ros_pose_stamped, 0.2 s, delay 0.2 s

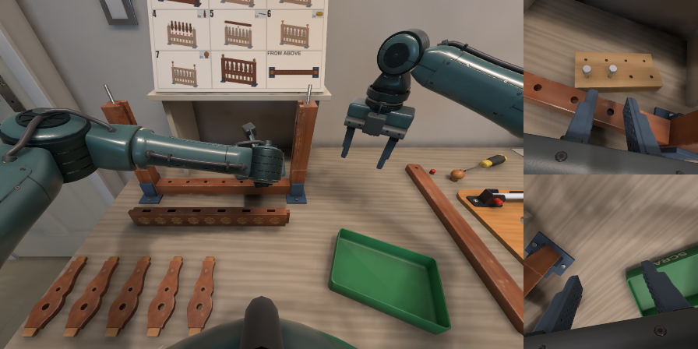R 498 -231 189, 0 0 -100, -55 -83 0, 68. L 560 14 103, 75 10 -65, 13 -99 0, 30. Base. Head 0 40. Camera 114 0 460, 77 0 -64, 0 -100 0
right_pose: {position: {x: 0.4985, y: -0.2315, z: 0.1892}, orientation: {x: 0.958, y: -0.287, z: -0.001, w: 0.001}}
right_gripper: {position: 0.0677}
left_pose: {position: {x: 0.5604, y: 0.0138, z: 0.1026}, orientation: {x: -0.907, y: -0.060, z: -0.416, w: 0.026}}
left_gripper: {position: 0.0303}
base: {forward: 0.0000, left: 0.0000, turn_left: 0.000}
head: {pan: 0.000, tilt: 0.699}

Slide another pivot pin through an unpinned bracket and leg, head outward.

right_pose: {position: {x: 0.4986, y: -0.2314, z: 0.1891}, orientation: {x: 0.958, y: -0.287, z: -0.002, w: 0.001}}
left_pose: {position: {x: 0.5987, y: 0.0190, z: 0.0878}, orientation: {x: -0.907, y: -0.062, z: -0.416, w: 0.022}}
base: {forward: 0.0000, left: -0.0001, turn_left: 0.000}
